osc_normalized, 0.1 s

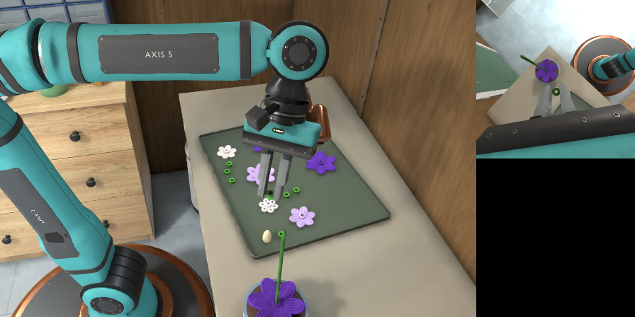R 356 -237 278, -29 -30 -91, -71 70 -1, 16. Camera 129 -660 785, 28 68 -67, 93 -38 -1

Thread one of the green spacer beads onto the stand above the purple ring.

[-0.020, -0.077, 0.054, 0.000, 0.000, 0.000, 0.73]
